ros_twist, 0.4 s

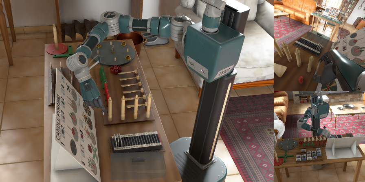R 517 -138 105, -35 12 -93, 36 93 -1, 30, tips 15 16 124, 15 76 125, 6 45 65, -10 41 57, -22 41 52. Base. Camera 1134 878 1155, -48 -61 -63, -81 59 5

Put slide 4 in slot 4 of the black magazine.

twist: {linear: {x: 0.001, y: 0.000, z: 0.021}, angular: {x: 0.00, y: 0.00, z: 0.00}}
gripper: {position: 0.015}
thumb: {thumb_x: 0.000, thumb_y: 0.000, thumb_z: 0.000}
index: {index_x: 0.000, index_y: 0.000, index_z: 0.000}
middle: {middle_x: 0.000, middle_y: 0.000, middle_z: 0.000}
ring: {ring_x: 0.000, ring_y: 0.000, ring_z: 0.000}
little: {little_x: 0.000, little_y: 0.000, little_z: 0.000}
cmd_vel: {linear: {x: 0.000, y: 0.000}, angular: {z: 0.000}}
